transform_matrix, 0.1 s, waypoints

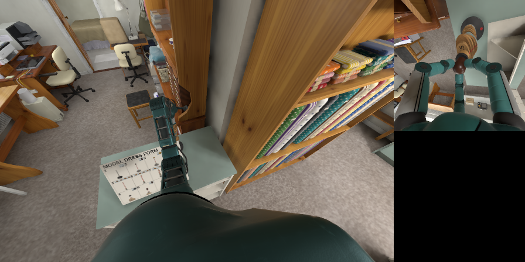R 654 -95 1102, 25 7 -97, -69 71 -13, 24, tips 0 -20 151, 17 10 151, -18 10 151. Base. Head -24 52. Camera 98 -31 1682, 56 -25 -79, -41 -91 0
matrix: -0.680 -0.688 0.253 0.654 -0.697 0.714 0.070 -0.095 -0.228 -0.129 -0.965 1.102; gripper: 0.024; thumb: 0.000 -0.020 0.151; index: 0.017 0.010 0.151; middle: -0.018 0.010 0.151
base: 0.000 0.000 0.000
head: -0.421 0.910

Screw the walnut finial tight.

matrix: -0.911 -0.322 0.258 0.654 -0.344 0.938 -0.044 -0.095 -0.228 -0.129 -0.965 1.102; gripper: 0.009; thumb: 0.000 -0.014 0.149; index: 0.009 0.005 0.147; middle: -0.008 0.005 0.147
head: -0.418 0.910
